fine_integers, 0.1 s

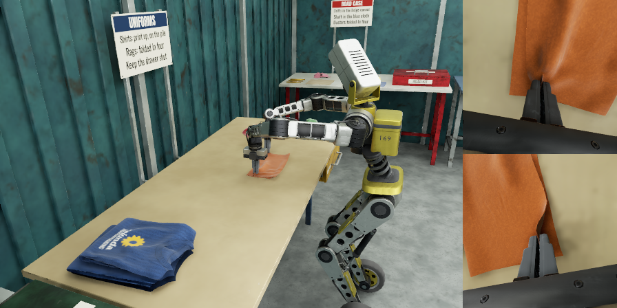R 543 -132 847, -8 42 -90, 100 1 -8, 3. L 513 129 843, 0 0 -100, -100 0 0, 3. Base. Camera -102 1711 1620, 40 -84 -37, -91 -41 -5
54294,-13187,84717,-19515,-19402,-3479,257,51304,12895,84286,-22245,22163,-19,251,0,0,0

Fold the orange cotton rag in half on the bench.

54646,-13279,84518,-19606,-19286,-3391,1157,52193,13077,84086,-22313,22038,104,1751,2,2,1
